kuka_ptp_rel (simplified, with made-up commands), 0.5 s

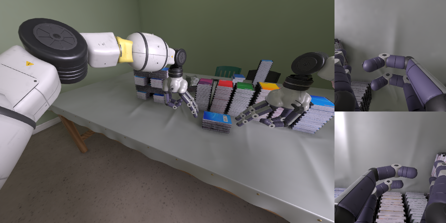R joints 118 55 -104 93 105 -95 -39, 725 -493 58, 0 1 -100, 23 97 1, 76, tips 29 48 169, 29 149 218, -29 149 218, -29 29 199. L joints 122 1 -126 56 -45 81 118, 853 35 59, 0 -1 -100, 23 97 -1, 83, tips 29 -40 152, 29 -149 218, -29 -149 218, -29 -35 156. Torso joints 351. Camera 181 10 474, 84 9 -53, 11 -99 0

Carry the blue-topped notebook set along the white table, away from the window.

R: PTP_REL {A1 -1.09, A2 -3.41, A3 -3.14, A4 0.65, A5 -2.76, A6 1.17, A7 2.07}
R: GRIP(81.0)
R: SET_thumb({thumb_x 0.0, thumb_y -6.0, thumb_z 0.1})
R: SET_ring({ring_x 0.0, ring_y 2.4, ring_z -6.7})
L: PTP_REL {A1 -2.55, A2 -2.20, A3 1.74, A4 1.06, A5 -6.28, A6 0.23, A7 5.23}
L: GRIP(83.3)
